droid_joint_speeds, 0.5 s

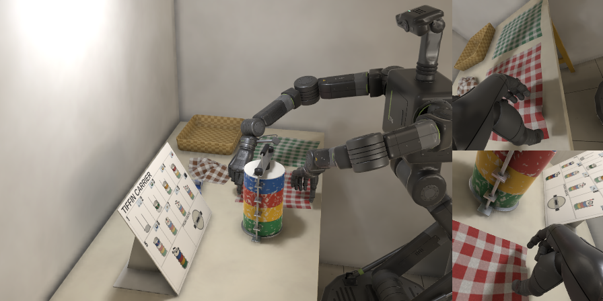R joints 81 18 -98 60 106 -40 -30, 599 -23 41, 0 2 -100, 47 88 2, 43, tips 15 6 125, 15 85 125, 6 44 74, -10 40 66, -21 39 59. L joints 96 34 -123 113 80 -23 0, 373 28 41, 1 -2 -100, -17 98 -2, 64, tips 15 -7 125, 21 -85 126, 4 -86 126, -12 -87 122, -28 -88 109. Torso joints 297. Base. Camera 709 1528 954, -3 -90 -44, -100 3 0

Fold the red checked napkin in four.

[-0.04, -0.05, 0.01, -0.09, 0.00, 0.01, -0.05, 0.59, 0.001, 0.004, 0.000, 0.000, -0.005, 0.000, -0.001, -0.002, -0.001, 0.000, 0.002, 0.000, 0.000, 0.000, 0.000, -0.04, -0.05, -0.01, -0.10, 0.16, 0.02, -0.24, 0.38, 0.000, -0.003, 0.000, 0.000, 0.001, 0.000, 0.000, 0.006, 0.000, 0.000, 0.000, 0.000, 0.000, 0.000, 0.000, 0.000, 0.000, 0.000, 0.000]
